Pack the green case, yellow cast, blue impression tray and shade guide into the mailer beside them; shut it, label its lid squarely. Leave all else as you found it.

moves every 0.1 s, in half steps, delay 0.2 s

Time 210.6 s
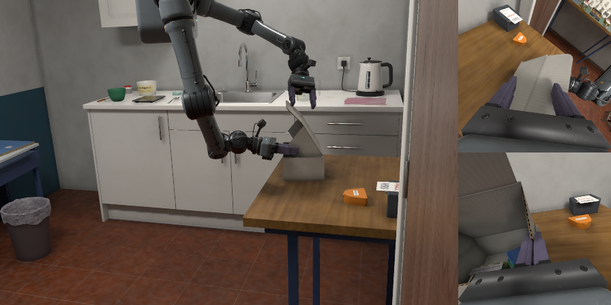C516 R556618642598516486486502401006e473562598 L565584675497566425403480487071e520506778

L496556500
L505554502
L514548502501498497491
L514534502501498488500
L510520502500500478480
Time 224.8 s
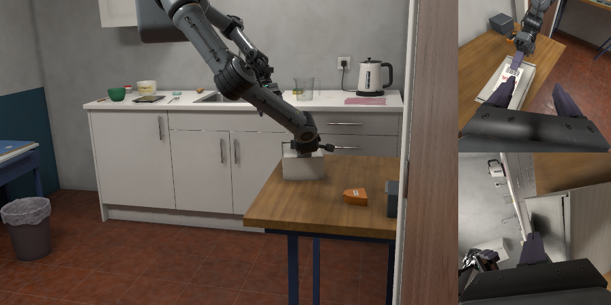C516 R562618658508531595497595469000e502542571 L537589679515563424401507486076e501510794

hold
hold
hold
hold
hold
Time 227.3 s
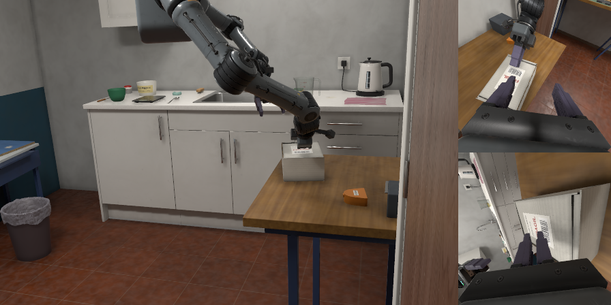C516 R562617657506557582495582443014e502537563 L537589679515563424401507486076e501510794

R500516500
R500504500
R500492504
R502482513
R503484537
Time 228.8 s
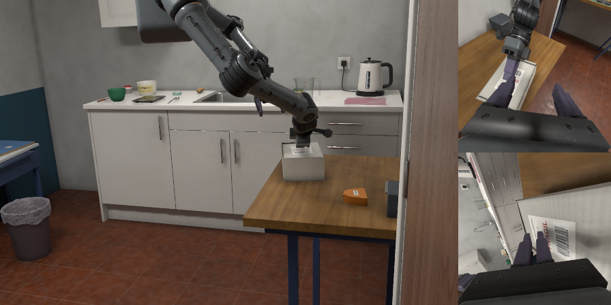C516 R563618670506558581495582442014e506541573 L537590679515563424401507486076e501510794

R500520518
R501516502
R500504500
R500492500
R500482500
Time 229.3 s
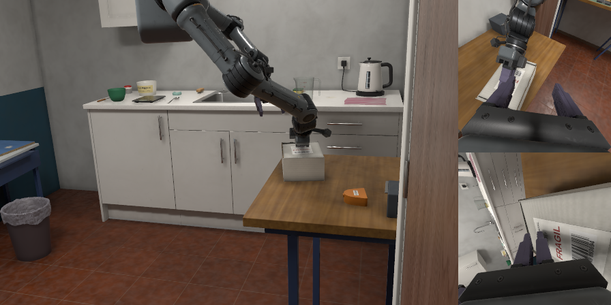C516 R563620678506557582496582443013e508542580 L537589679515563424401507486076e501510794

R500484500
hold
hold
R500476496 L500500500500500500518
R499452489500500500540
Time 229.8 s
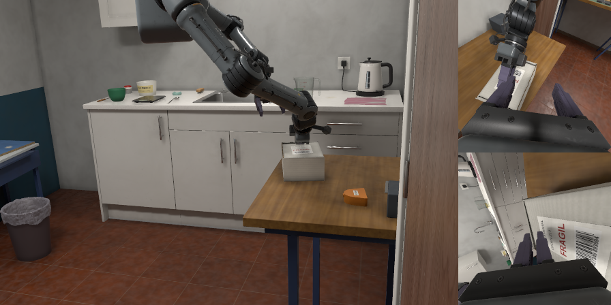C516 R563618678506558581495582442014e508542578 L537589679515563424401507486076e501510794

R495436478500500500540
R488428468501500502540
R478428453501500502540
R470434441500500500540
R466438437500500500540
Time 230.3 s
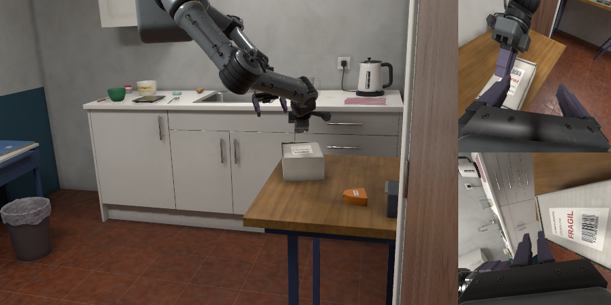C516 R562603672506558581495582443023e506538569 L537589679515563424401507486094e501510794

R469440439500498500540
R474450448500498500540
R480462461
R487480480
hold
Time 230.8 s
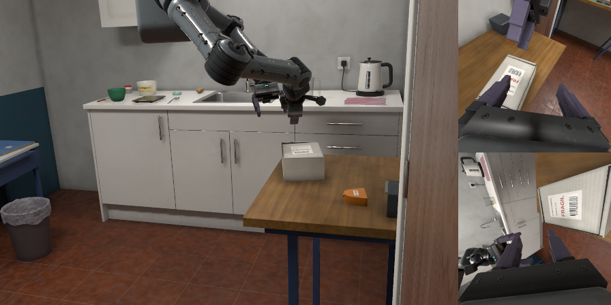C516 R554587656507558581495581442054e497529550 L537589679515563424401507486094e501510794

hold
hold
R500500500
hold
hold
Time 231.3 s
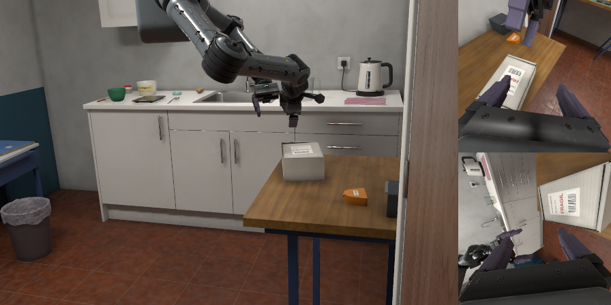C516 R553585654506558581495581442094e496527547 L537589679515563424401507486094e501510794

hold
hold
hold
hold
hold
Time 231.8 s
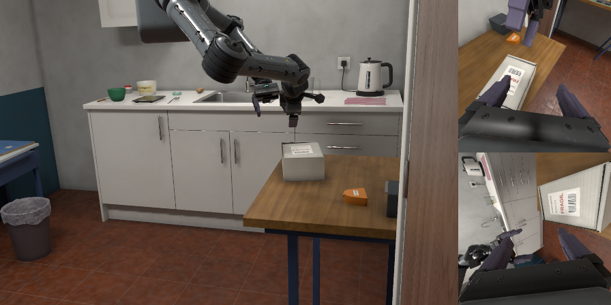C516 R553585655506558581495581442094e496527547 L537589679515563424401507486094e501510794

hold
hold
hold
hold
hold
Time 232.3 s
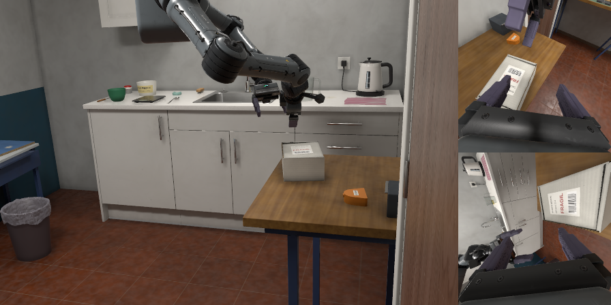C516 R553585655506558581495581442094e496527547 L537589679515563424401507486094e501510794

done
